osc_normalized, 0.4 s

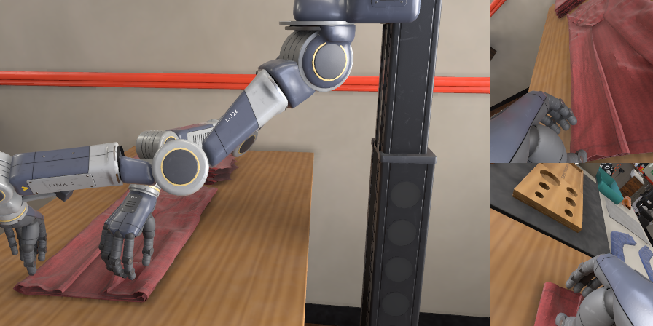R 407 278 859, -1 0 -100, 29 96 0, 38, tips 15 20 124, 21 73 126, 4 74 125, -13 74 121, -27 76 109. L 612 285 860, 0 0 -100, -29 96 0, 38, tips 15 -21 124, 21 -73 125, 4 -73 125, -13 -74 121, -28 -76 109. Base. Camera 98 1095 1309, 12 -95 -28, -99 -12 0

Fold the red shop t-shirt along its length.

[0.006, 0.020, -0.193, 0.006, 0.000, 0.115, 0.20, 0.000, 0.000, 0.000, 0.000, 0.000, 0.000, 0.000, 0.000, 0.000, 0.000, 0.000, 0.000, 0.000, 0.000, 0.000, 0.012, -0.016, -0.197, -0.006, -0.004, -0.121, 0.21, 0.000, 0.000, 0.000, 0.000, 0.000, 0.000, 0.000, 0.000, 0.000, 0.000, 0.000, 0.000, 0.000, 0.000, 0.000, 0.000, 0.000, 0.000]
